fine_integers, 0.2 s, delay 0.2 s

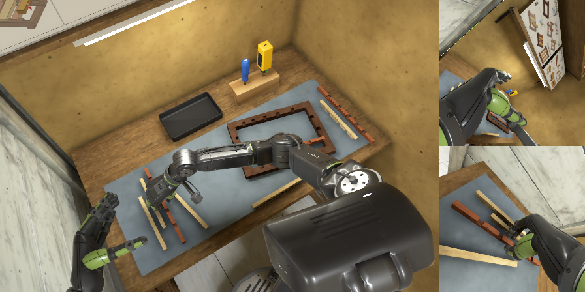R 534 -34 40, 13 -6 -99, 38 92 0, 19, tips 15 30 124, 24 63 126, 6 64 126, -10 40 66, -21 39 60. L 387 108 479, -20 -98 9, -97 21 10, 96, tips 15 12 123, 21 -106 124, 4 -106 125, -13 -107 122, -28 -104 102. Base. Camera 95 140 1078, 35 -37 -86, -80 -60 -6
53384,-3380,3957,5880,29393,-441,1865,1498,2985,12447,2377,6332,12572,649,6366,12573,-981,4024,6593,-2138,3904,5965,38689,10836,47921,10494,-11700,10126,9600,1500,1199,12308,2112,-10565,12424,398,-10618,12530,-1256,-10690,12154,-2815,-10436,10223,0,0,0

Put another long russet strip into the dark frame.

53400,-3209,2789,5866,29376,-435,697,1498,3585,12447,2377,5732,12572,649,5766,12573,-982,4023,6600,-2116,3907,5974,38682,10828,47924,10495,-11717,10132,9600,1499,1195,12310,2112,-10563,12425,398,-10616,12531,-1257,-10692,12153,-2816,-10435,10223,-6,2,0
